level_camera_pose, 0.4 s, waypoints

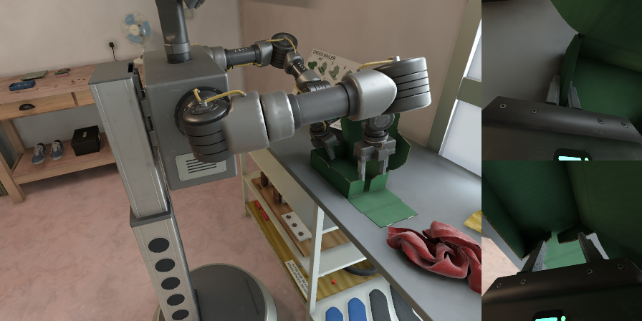R 382 578 803, 10 100 2, 97 -10 22, 62. L 304 629 1008, 37 92 14, 37 -1 -93, 9. Base. Camera 654, -4 53 85, 100 7 0
R595645451510600502597490522062 L576657502537592514537499407009 B500500500

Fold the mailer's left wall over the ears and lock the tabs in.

R596648451509600503597491522062 L576656503544588518537500407007
